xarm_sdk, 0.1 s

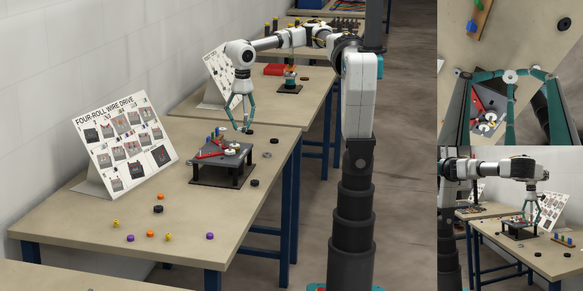R 406 -356 120, 1 -1 -100, -97 23 -1, 31, tips 0 -21 198, 19 11 199, -19 11 199. Base. Camera 264 1995 927, 9 -93 -35, -100 -10 -1
arm.set_servo_cartesian([405.6, -356.4, 119.8, -179.6, -0.2, -103.2])
arm.set_gripper_position(150)
arm.move_thumb(0.0, -21.4, 198.5)
arm.move_index(19.1, 11.4, 199.0)
arm.move_middle(-18.7, 11.3, 198.9)
base.move(0.0, 0.0, 0.0)

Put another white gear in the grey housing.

arm.set_servo_cartesian([425.2, -298.1, 136.4, -179.9, 0.3, -101.2])
arm.set_gripper_position(78)
arm.move_thumb(0.0, -12.1, 195.8)
arm.move_index(5.9, 3.5, 194.5)
arm.move_middle(-5.6, 3.4, 194.4)
base.move(0.0, 0.1, 0.0)
